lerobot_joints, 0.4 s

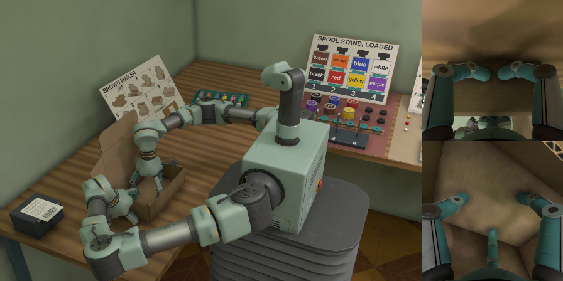R joints 81 14 -84 89 -136 114 126, 506 -18 817, 0 1 -100, 1 100 1, 85, tips 0 -50 147, 44 25 147, -44 26 147. L joints 77 46 -84 99 -96 71 57, 502 118 822, 0 -57 -82, 87 41 -28, 22, tips 0 17 127, 12 -6 126, -23 -14 131. Torso joints 267. Base. Camera -235 1002 1817, 37 -76 -54, -90 -43 -1
{"right_j1.pos": 81.3, "right_j2.pos": 14.4, "right_j3.pos": -83.8, "right_j4.pos": 88.9, "right_j5.pos": -136.0, "right_j6.pos": 114.1, "right_j7.pos": 126.5, "right_grip.pos": 60, "right_thumb_x.pos": 0.0, "right_thumb_y.pos": -50.2, "right_thumb_z.pos": 146.6, "right_index_x.pos": 43.7, "right_index_y.pos": 25.3, "right_index_z.pos": 146.6, "right_middle_x.pos": -44.4, "right_middle_y.pos": 26.1, "right_middle_z.pos": 146.6, "left_j1.pos": 76.9, "left_j2.pos": 45.7, "left_j3.pos": -84.2, "left_j4.pos": 99.4, "left_j5.pos": -96.4, "left_j6.pos": 71.2, "left_j7.pos": 56.8, "left_grip.pos": 16, "left_thumb_x.pos": 0.0, "left_thumb_y.pos": 17.3, "left_thumb_z.pos": 127.3, "left_index_x.pos": 12.4, "left_index_y.pos": -5.6, "left_index_z.pos": 126.1, "left_middle_x.pos": -22.6, "left_middle_y.pos": -13.5, "left_middle_z.pos": 131.0, "t1.pos": 266.9, "forward.pos": 0.0, "left.pos": 0.0, "turn_left.pos": 0.0}

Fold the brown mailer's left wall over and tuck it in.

{"right_j1.pos": 80.6, "right_j2.pos": 14.1, "right_j3.pos": -84.6, "right_j4.pos": 88.7, "right_j5.pos": -136.9, "right_j6.pos": 113.6, "right_j7.pos": 127.0, "right_grip.pos": 63, "right_thumb_x.pos": 0.0, "right_thumb_y.pos": -50.4, "right_thumb_z.pos": 146.9, "right_index_x.pos": 47.6, "right_index_y.pos": 31.5, "right_index_z.pos": 147.7, "right_middle_x.pos": -43.9, "right_middle_y.pos": 24.5, "right_middle_z.pos": 147.1, "left_j1.pos": 75.6, "left_j2.pos": 45.7, "left_j3.pos": -84.6, "left_j4.pos": 98.5, "left_j5.pos": -96.5, "left_j6.pos": 70.5, "left_j7.pos": 55.9, "left_grip.pos": 0, "left_thumb_x.pos": 0.0, "left_thumb_y.pos": 11.0, "left_thumb_z.pos": 126.7, "left_index_x.pos": 6.6, "left_index_y.pos": -3.7, "left_index_z.pos": 124.6, "left_middle_x.pos": -4.2, "left_middle_y.pos": -2.1, "left_middle_z.pos": 122.1, "t1.pos": 266.3, "forward.pos": 0.0, "left.pos": 0.2, "turn_left.pos": 0.0}
